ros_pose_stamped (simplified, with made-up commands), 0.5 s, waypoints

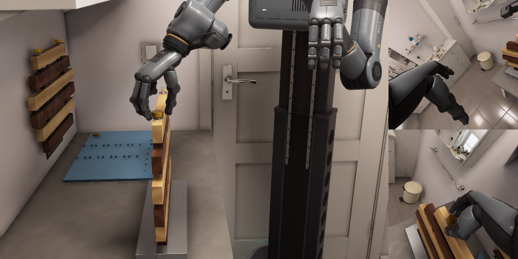R 699 -76 352, 0 0 -100, 90 -44 0, 34, tips 16 22 124, 26 74 125, 6 72 124, -13 42 62. L 509 215 464, 0 0 -100, -94 -33 0, 96, tips 17 13 122, 29 -106 123, 6 -107 125, -18 -107 121. Camera 1424 490 627, -79 -51 -33, -54 84 -2
right_pose: {position: {x: 0.6985, y: -0.0760, z: 0.3520}, orientation: {x: -0.848, y: -0.530, z: 0.002, w: 0.001}}
right_gripper: {position: 0.0343}
right_thumb: {thumb_x: 0.0165, thumb_y: 0.0219, thumb_z: 0.1235}
right_index: {index_x: 0.0260, index_y: 0.0738, index_z: 0.1251}
right_middle: {middle_x: 0.0056, middle_y: 0.0717, middle_z: 0.1240}
right_ring: {ring_x: -0.0133, ring_y: 0.0416, ring_z: 0.0619}
left_pose: {position: {x: 0.5091, y: 0.2154, z: 0.4641}, orientation: {x: -0.816, y: 0.579, z: 0.002, w: 0.001}}
left_gripper: {position: 0.0960}
left_thumb: {thumb_x: 0.0169, thumb_y: 0.0127, thumb_z: 0.1220}
left_index: {index_x: 0.0291, index_y: -0.1060, index_z: 0.1235}
left_middle: {middle_x: 0.0056, middle_y: -0.1069, middle_z: 0.1246}
left_ring: {ring_x: -0.0180, ring_y: -0.1070, ring_z: 0.1210}

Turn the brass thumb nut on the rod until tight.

right_pose: {position: {x: 0.6988, y: -0.0746, z: 0.3520}, orientation: {x: -0.849, y: -0.529, z: 0.002, w: 0.003}}
right_gripper: {position: 0.0345}
right_thumb: {thumb_x: 0.0166, thumb_y: 0.0217, thumb_z: 0.1237}
right_index: {index_x: 0.0259, index_y: 0.0720, index_z: 0.1250}
right_middle: {middle_x: 0.0056, middle_y: 0.0731, middle_z: 0.1244}
right_ring: {ring_x: -0.0132, ring_y: 0.0400, ring_z: 0.0665}
left_pose: {position: {x: 0.5086, y: 0.2158, z: 0.4641}, orientation: {x: -0.818, y: 0.575, z: 0.001, w: 0.001}}
